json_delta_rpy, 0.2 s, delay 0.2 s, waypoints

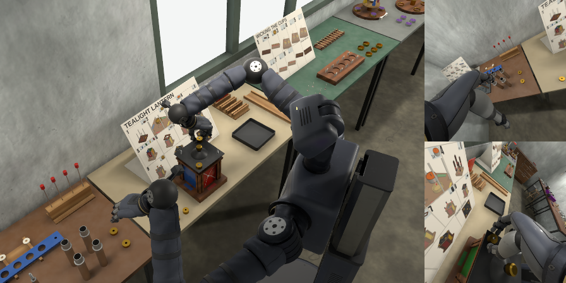R 529 -171 188, 0 0 -100, -36 -93 0, 28, tips 15 26 124, 24 68 125, 7 68 125, -10 41 66, -21 39 59. L 443 343 347, 0 0 -100, -100 0 0, 96, tips 15 12 123, 21 -106 124, 4 -106 125, -13 -107 122, -28 -104 102. Base. Camera -26 826 1287, 32 -64 -70, -90 -45 0

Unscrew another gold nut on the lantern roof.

{"right": {"position": {"x": 0.1, "y": 0.0, "z": -0.1}, "rotation": {"roll": 0.1, "pitch": 0.1, "yaw": 0.2}, "grip": 0.20, "thumb": {"thumb_x": 0.0, "thumb_y": 4.0, "thumb_z": 0.0}, "index": {"index_x": 0.0, "index_y": -3.0, "index_z": 0.0}, "middle": {"middle_x": 0.0, "middle_y": -5.0, "middle_z": 0.0}, "ring": {"ring_x": 0.0, "ring_y": 0.1, "ring_z": 0.0}, "little": {"little_x": 0.2, "little_y": -0.1, "little_z": 0.0}}, "left": {"position": {"x": 0.4, "y": 0.0, "z": -0.1}}, "base": {"forward": 0.4, "left": 0.1, "turn_left": 0.0}}
